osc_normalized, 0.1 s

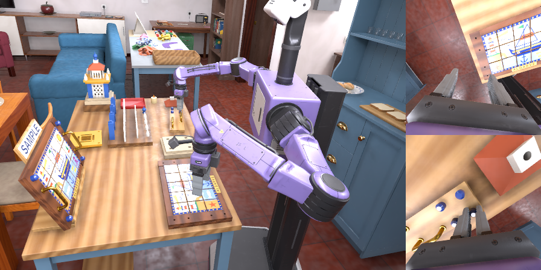R 481 -576 34, 0 0 -100, -25 -97 0, 16. L 341 363 192, 0 0 -100, -27 -96 0, 67. Base. Camera 358 1055 733, -2 -88 -48, -100 -2 6

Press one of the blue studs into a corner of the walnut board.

[0.001, 0.000, 0.047, 0.000, 0.000, 0.000, 1.00, 0.000, 0.000, 0.000, 0.000, 0.000, 0.000, -0.42, 0.000, 0.000, 0.000]
